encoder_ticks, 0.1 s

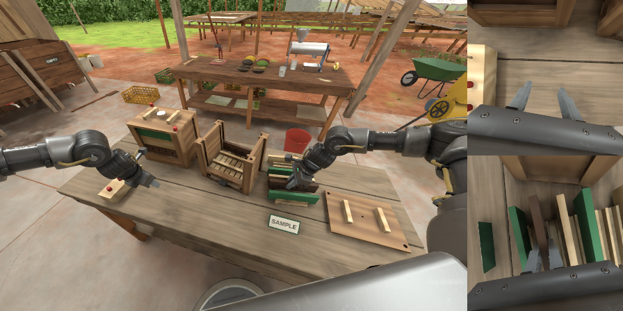R joints 90 58 -114 107 -49 0 -115, 483 -334 885, 11 30 -95, 95 -31 1, 14. L joints 94 40 -111 104 -56 -15 -67, 578 258 928, 32 -12 -94, -59 -80 -11, 52. Torso joints 781. Base. Head -11 45. Camera 131 -15 1479, 69 -13 -71, -18 -98 0
3068,2705,748,3271,1487,2046,740,14,3115,2507,780,3234,1414,1872,1284,52,781,0,0,2048,1928,2562

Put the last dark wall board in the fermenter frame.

3156,2719,746,3316,1431,2083,787,0,3114,2508,780,3234,1414,1872,1284,52,782,0,0,2048,1927,2562
